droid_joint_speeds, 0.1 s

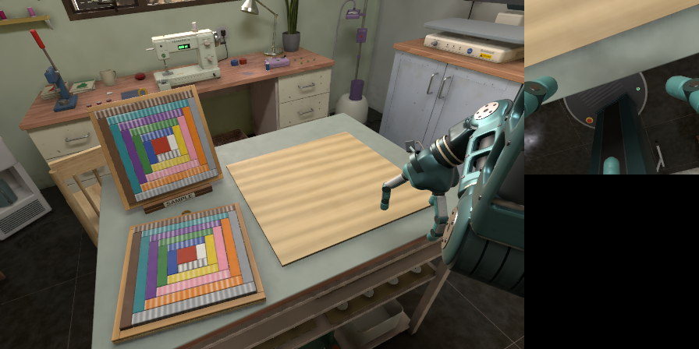R joints 72 -9 111 41 -103 93, 219 -206 109, 0 -1 -100, -92 -40 0, 115, tips 0 -66 152, 57 33 152, -57 33 152. Torso joints 829. Base. Camera 73 330 583, 64 -48 -60, -64 -76 -7

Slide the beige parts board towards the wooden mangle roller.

[0.00, -0.01, 0.02, 0.00, -0.01, 0.01, 0.22, 0.000, 0.000, 0.000, 0.000, 0.000, 0.000, 0.000, 0.000, 0.000, 0.000, 0.000, 0.000, 0.00]
